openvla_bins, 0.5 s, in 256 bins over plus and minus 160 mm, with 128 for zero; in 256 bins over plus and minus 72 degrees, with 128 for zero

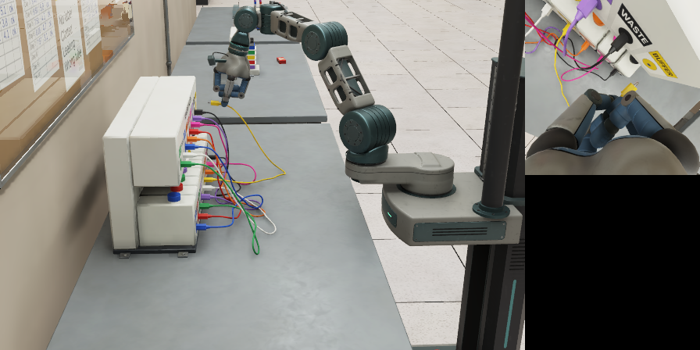R -115 -214 2074, -26 90 36, 0 -37 93, 0, tips 0 7 150, -23 0 93, 0 21 156, 16 0 121. Base. Camera 789, -1 -93 -37

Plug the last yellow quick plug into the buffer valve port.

110 135 132 128 127 128 0 128 128 128 128 128 128 128 128 128 128 128 128 128 128 128
